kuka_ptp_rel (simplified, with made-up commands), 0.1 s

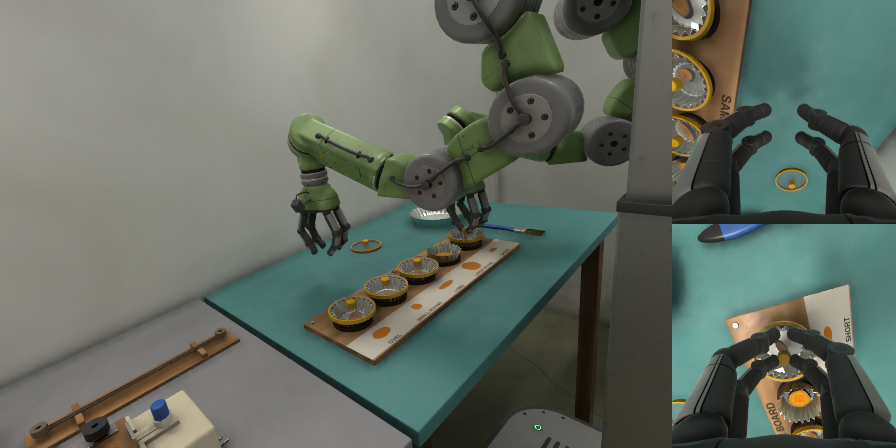R joints -30 -47 63 93 115 148 -20, 300 -92 65, -2 -9 -100, -98 22 0, 7, tips 18 -11 146, 18 11 147, -18 13 148, -18 -13 148. L joints 9 -20 67 66 119 148 -52, 461 255 102, 0 0 -100, 95 30 0, 28, tips 19 22 147, 18 -22 146, -18 -22 146, -18 22 146. Torso joints 708. Base. Camera -206 751 413, 74 -60 -30, -66 -74 -15

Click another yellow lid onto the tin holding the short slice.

R: PTP_REL {A1 0.21, A2 0.03, A3 -0.24, A4 0.11, A5 0.21, A6 -0.27, A7 0.01}
R: GRIP(6.2)
R: SET_middle({middle_x 0.0, middle_y -0.1, middle_z -1.1})
R: SET_ring({ring_x 0.0, ring_y 0.0, ring_z -1.0})
L: GRIP(27.8)
